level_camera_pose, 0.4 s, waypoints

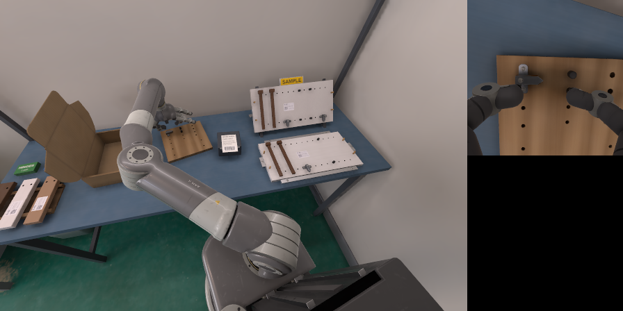R -348 674 722, -5 96 28, 92 -7 39, 47, tips 0 -36 158, 30 124 157, 0 34 160, -30 124 157. Base. Head -23 53. Camera 746, 0 79 61, 100 0 0
R413669430495596528592493539047t500500500i500500500m500500500r500500500 B500500500 E500500

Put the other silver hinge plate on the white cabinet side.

R408673430497598522591493541047m500500499 E501500
